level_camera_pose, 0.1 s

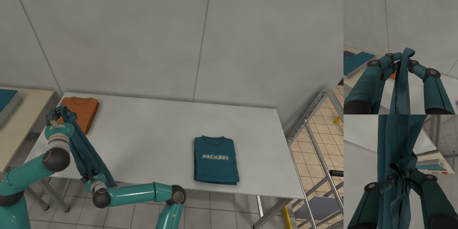R -345 980 499, -48 51 72, -76 17 -63, 0, tips 0 -4 142, 12 6 144, -12 6 144. L -389 630 565, -30 14 95, 95 0 30, 0, tips 0 13 145, 12 -5 146, -12 -3 148. Base. Camera 1332, 3 74 67, 100 -4 0
R414745375452551572424517437000t500500500i500500500m500500500 L403658391470514595595500530000t500500500i500500500m500500500 B500500500

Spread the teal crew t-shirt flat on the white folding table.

R420744371455553572425522438000t500520487i500484491m500483491 L402660390472517595596501528000t500470483i500523486m500525485
